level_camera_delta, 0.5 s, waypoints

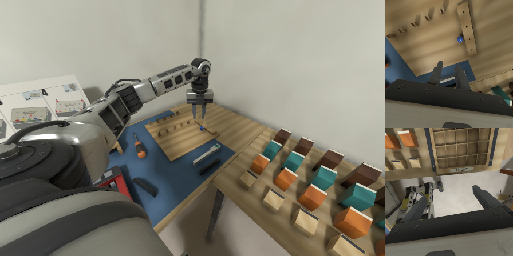R 475 208 -157, 0 100 0, 77 0 -64, 110. L 30 318 514, 0 100 0, 100 0 5, 30. Base. Head 40 37. Camera 455, 0 61 80, 100 0 0

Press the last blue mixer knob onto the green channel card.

R500500500 L522508553500593499500
